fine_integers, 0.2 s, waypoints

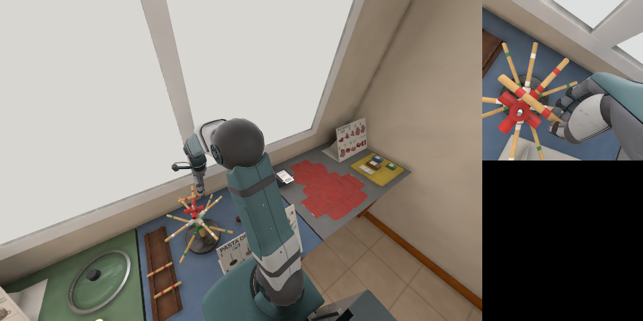R 495 80 356, -60 14 -79, 77 -18 -62, 7, tips 15 36 124, 24 58 125, 6 58 125. Base. Camera 13 133 966, 65 -35 -67, -48 -88 0
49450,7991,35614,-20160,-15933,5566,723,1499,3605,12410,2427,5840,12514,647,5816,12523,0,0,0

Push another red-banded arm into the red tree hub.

47312,2070,35236,-20579,-14793,5551,0,1591,4637,12090,2333,5389,12374,611,5398,12363,-1,0,1
